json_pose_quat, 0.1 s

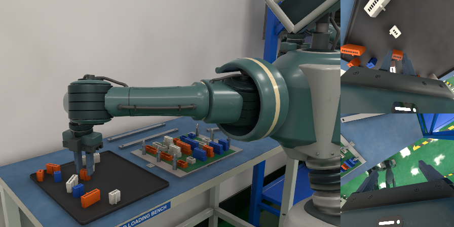R 363 -357 272, -1 0 -100, -12 -99 0, 110. L 447 455 36, 0 0 -100, -83 -56 0, 27. Base. Camera -439 720 483, 81 -52 -29, -54 -84 1
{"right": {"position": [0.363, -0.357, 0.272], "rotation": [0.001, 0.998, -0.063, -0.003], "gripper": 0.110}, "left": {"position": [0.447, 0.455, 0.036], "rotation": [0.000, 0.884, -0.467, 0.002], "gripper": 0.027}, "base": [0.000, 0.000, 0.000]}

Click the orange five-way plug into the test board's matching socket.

{"left": {"position": [0.447, 0.455, 0.042], "gripper": 0.000}}
